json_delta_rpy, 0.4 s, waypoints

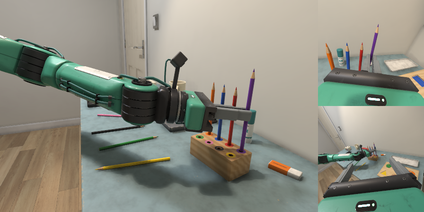R 507 -474 1104, 73 65 -22, 65 -76 -7, 110. L 845 -198 916, 93 -35 -12, -35 -94 0, 7. Camera 552 -484 1050, 34 89 -30, 93 -36 0

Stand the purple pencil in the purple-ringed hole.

{"right": {"position": {"x": 0.1, "y": -0.1, "z": -0.1}}, "left": {"position": {"x": 0.6, "y": 0.0, "z": -2.9}, "grip": 0.00}}
